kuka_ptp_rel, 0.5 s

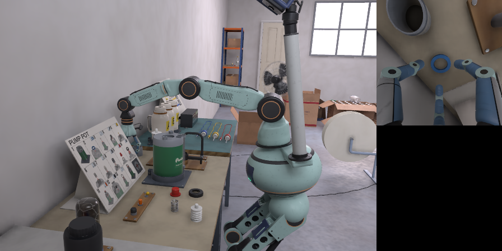R joints 13 64 40 2 67 -123, 651 -160 56, 0 -1 -100, -33 95 -1, 68, tips 0 -42 147, 36 21 147, -36 21 147. Torso joints 231. Base. Camera 319 1403 582, 1 -97 -24, -100 -2 2

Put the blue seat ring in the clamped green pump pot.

PTP_REL {A1 0.02, A2 1.17, A3 -1.10, A4 0.05, A5 0.12, A6 0.08}
GRIP(69.2)
